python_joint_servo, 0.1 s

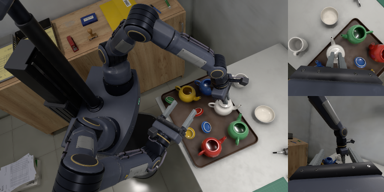R joints 20 30 11 134 -78 -69 168, 412 -44 248, 45 89 11, 84 -46 29, 78. L joints -41 52 -42 89 25 34 156, 584 87 103, 32 -9 -94, -30 -95 -1, 12. Torso joints 477. Camera 443 -362 941, -24 44 -87, 97 20 -16
right.servo_j([0.346, 0.531, 0.190, 2.343, -1.360, -1.203, 2.936])
right.gripper.move(0.078)
left.servo_j([-0.711, 0.904, -0.737, 1.553, 0.431, 0.595, 2.726])
left.gripper.move(0.012)
torso.move(0.477)

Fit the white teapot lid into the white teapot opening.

left.servo_j([-0.701, 0.916, -0.727, 1.558, 0.441, 0.574, 2.717])
left.gripper.move(0.000)
